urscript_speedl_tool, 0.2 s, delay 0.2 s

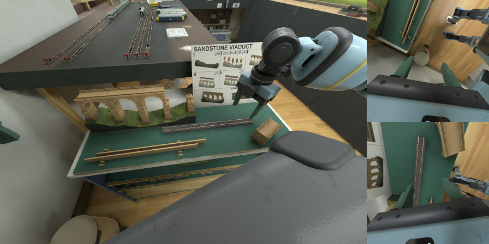R 228 320 333, -2 100 1, 50 2 -87, 73. L -253 154 66, -1 100 -1, 43 0 -90, 70. Base. Head -26 50. Camera 473, 0 77 64, 100 0 0

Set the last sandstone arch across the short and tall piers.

speedl(in_tool([0.163, 0.161, 0.064, -0.02, -0.04, -0.18]), a=5) # right
rq_move(86) # right
speedl(in_tool([0.000, 0.000, 0.000, 0.00, 0.00, 0.00]), a=5) # left
rq_move(94) # left
set_base([0.000, 0.000, 0.00])
set_head([0.00, 0.00])
